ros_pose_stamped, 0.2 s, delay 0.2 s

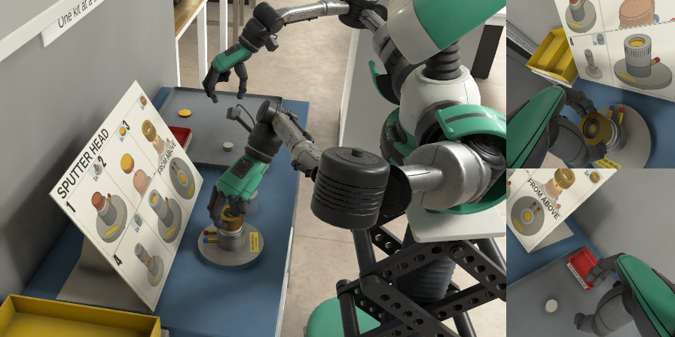R 494 -249 1011, 0 0 -100, 96 26 0, 50, tips 15 14 124, 23 79 125, 6 79 125, -10 40 66, -22 39 60. L 461 142 944, 1 -1 -100, -68 -74 0, 44, tips 16 -16 124, 24 -75 125, 6 -75 125, -10 -43 56, -22 -42 51. Base. Camera 417 956 1643, 0 -81 -58, -100 -3 3
right_pose: {position: {x: 0.4945, y: -0.2494, z: 1.0110}, orientation: {x: 0.607, y: 0.795, z: 0.001, w: 0.002}}
right_gripper: {position: 0.0502}
right_thumb: {thumb_x: 0.0151, thumb_y: 0.0139, thumb_z: 0.1244}
right_index: {index_x: 0.0235, index_y: 0.0792, index_z: 0.1254}
right_middle: {middle_x: 0.0060, middle_y: 0.0791, middle_z: 0.1252}
right_ring: {ring_x: -0.0101, ring_y: 0.0402, ring_z: 0.0664}
right_little: {little_x: -0.0217, little_y: 0.0390, little_z: 0.0596}
left_pose: {position: {x: 0.4607, y: 0.1424, z: 0.9437}, orientation: {x: 0.932, y: -0.363, z: 0.005, w: 0.001}}
left_gripper: {position: 0.0438}
left_thumb: {thumb_x: 0.0159, thumb_y: -0.0164, thumb_z: 0.1243}
left_index: {index_x: 0.0243, index_y: -0.0750, index_z: 0.1252}
left_middle: {middle_x: 0.0059, middle_y: -0.0752, middle_z: 0.1252}
left_ring: {ring_x: -0.0101, ring_y: -0.0434, ring_z: 0.0556}
left_little: {little_x: -0.0222, little_y: -0.0416, little_z: 0.0507}
base: {forward: 0.0000, left: 0.0000, turn_left: 0.000}

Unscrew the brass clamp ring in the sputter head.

right_pose: {position: {x: 0.4946, y: -0.2489, z: 1.0115}, orientation: {x: 0.607, y: 0.795, z: 0.000, w: 0.002}}
right_thumb: {thumb_x: 0.0153, thumb_y: 0.0138, thumb_z: 0.1244}
right_index: {index_x: 0.0237, index_y: 0.0788, index_z: 0.1256}
right_middle: {middle_x: 0.0060, middle_y: 0.0789, middle_z: 0.1254}
right_ring: {ring_x: -0.0101, ring_y: 0.0410, ring_z: 0.0660}
right_little: {little_x: -0.0215, little_y: 0.0390, little_z: 0.0597}
left_pose: {position: {x: 0.4601, y: 0.1431, z: 0.9434}, orientation: {x: 1.000, y: -0.021, z: -0.001, w: 0.000}}
left_gripper: {position: 0.0306}
left_thumb: {thumb_x: 0.0158, thumb_y: -0.0192, thumb_z: 0.1239}
left_index: {index_x: 0.0241, index_y: -0.0743, index_z: 0.1249}
left_middle: {middle_x: 0.0062, middle_y: -0.0743, middle_z: 0.1248}
left_ring: {ring_x: -0.0104, ring_y: -0.0428, ring_z: 0.0559}
left_little: {little_x: -0.0218, little_y: -0.0416, little_z: 0.0506}
base: {forward: 0.0000, left: -0.0001, turn_left: 0.000}
